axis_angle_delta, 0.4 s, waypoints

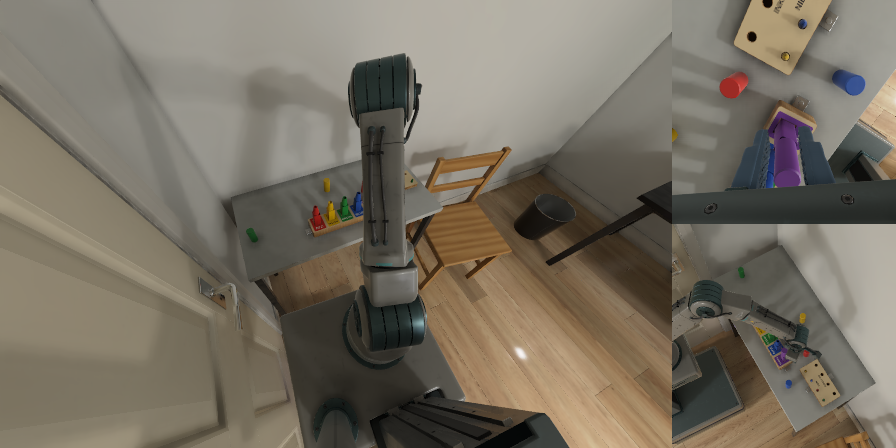R 555 -242 166, -2 -1 -100, -79 -62 2, 26. Base. Head -19 55. Camera -9 127 775, 54 -18 -82, -32 -95 0

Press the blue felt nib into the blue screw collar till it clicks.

position: 2.7 -8.2 -6.4; rotation: 0.02 0.00 1.00 45.0
base: 0.0 0.0 0.0
